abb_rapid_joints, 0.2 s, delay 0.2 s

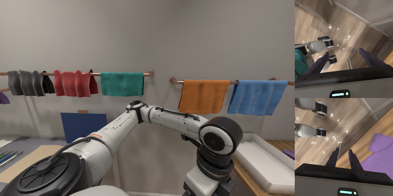R joints 110 39 -104 108 -76 84 -24, 430 -155 894, 1 0 -100, 100 0 1, 40. L joints 88 42 -76 127 96 -101 -5, 339 145 892, 0 0 -100, 100 0 0, 128. Torso joints 272. Base. Head 58 18. Camera 119 79 1286, 51 81 -31, 85 -53 0
T_ROB_R: MoveAbsJ [109.8,39.0,-104.1,107.8,-76.2,84.0,-23.7], vmax, fine, tool0;
T_ROB_R: g_MoveTo 40.0;
T_ROB_L: MoveAbsJ [87.7,42.5,-76.0,126.9,95.9,-100.9,-5.0], vmax, fine, tool0;
T_ROB_L: g_MoveTo 128.0;
Set_torso [272.2];
Set_base [0.0,0.0,0.0];
Set_head [57.9,18.0];

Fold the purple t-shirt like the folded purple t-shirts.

T_ROB_R: MoveAbsJ [109.9,39.1,-104.0,108.1,-76.1,84.1,-23.6], vmax, fine, tool0;
T_ROB_L: MoveAbsJ [87.8,42.5,-76.0,127.1,96.1,-100.9,-4.8], vmax, fine, tool0;
Set_base [94.0,0.1,0.1];
